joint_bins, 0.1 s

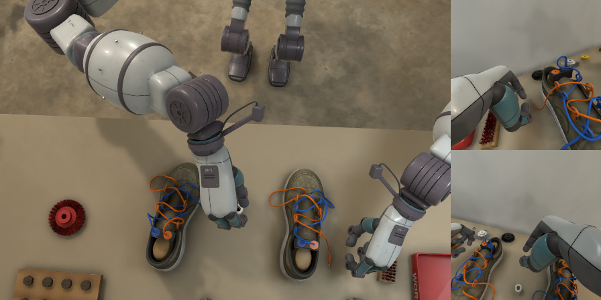R joints 127 34 -69 99 -120 72 -109, 874 9 205, 14 37 -92, 99 0 14, 3, tips 21 41 153, 24 75 155, 9 54 93. L joints 129 59 -90 96 72 -42 50, 911 268 62, 17 -35 -92, -98 0 -19, 3, tips 25 -41 134, 26 -76 136, 8 -54 93. Torso joints 242. Base. Camera 980 5 1023, -27 -6 -96, -16 99 -1

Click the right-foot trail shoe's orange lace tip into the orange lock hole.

128 128 128 128 128 128 128 7 128 128 128 128 128 128 128 128 128 128 126 126 133 111 124 133 7 128 128 128 128 128 128 128 128 128 128 128 128 128
